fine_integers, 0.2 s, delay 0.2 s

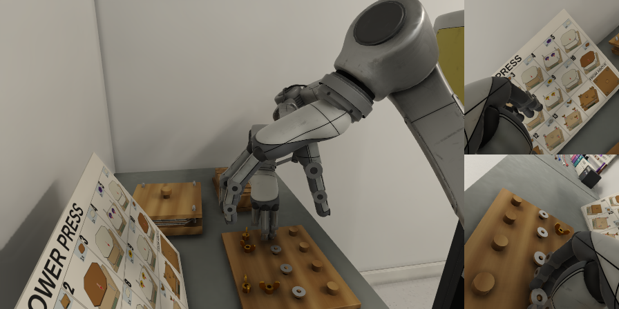R 476 -61 31, 0 0 -100, 12 99 0, 16, tips 16 34 134, 26 65 135, 7 68 135, -11 43 68. L 520 218 257, 0 0 -100, -100 0 0, 104, tips 9 10 133, 25 -112 135, 6 -113 135, -11 -113 131. Base. Camera 599 571 454, -5 -94 -33, -100 5 2
47628,-6123,3073,1903,31337,53,1633,1582,3375,13381,2597,6479,13515,713,6775,13535,-1062,4344,6781,52011,21795,25720,22195,-22194,-39,10370,876,999,13307,2486,-11241,13486,648,-11263,13530,-1133,-11323,13129,0,0,0

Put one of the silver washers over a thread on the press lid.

50939,-6894,6873,3502,31190,47,125,1682,4477,13180,2491,5934,13346,611,6170,13335,-1061,4446,6274,52009,21805,25721,22190,-22190,-30,10370,876,999,13307,2486,-11241,13486,648,-11263,13530,-1134,-11323,13129,5,4,3
